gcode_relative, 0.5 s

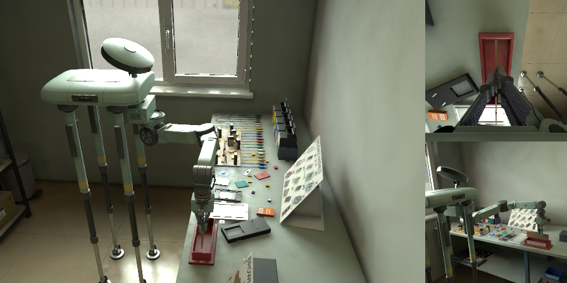R 534 -546 888, 0 2 -100, -100 2 0, 2. Base. Camera 639 -1603 1809, -6 89 -46, 100 6 0

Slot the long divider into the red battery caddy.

G91 G1 X0.0 Y-1.1 Z-10.9 A1.7 B-0.2 C0.0 S0.0
